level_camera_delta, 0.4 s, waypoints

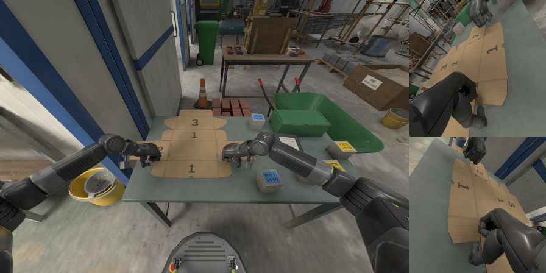R 116 582 364, 0 100 0, -86 0 50, 8, tips 16 17 107, 20 38 75, 6 43 75, -10 40 66, -21 39 60. L -245 582 366, 0 100 0, -87 0 -50, 7, tips 16 -17 107, 19 -35 72, 6 -44 74, -10 -40 66, -21 -39 59. Base. Head 0 45. Camera 600, 0 73 68, 100 0 0

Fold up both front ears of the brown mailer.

R500503500500500500499t500500500i500497497m500500500r500501500l501500500 L501503500500500500501t500500500i500500500m500500501r500500500l500500500 B500500500
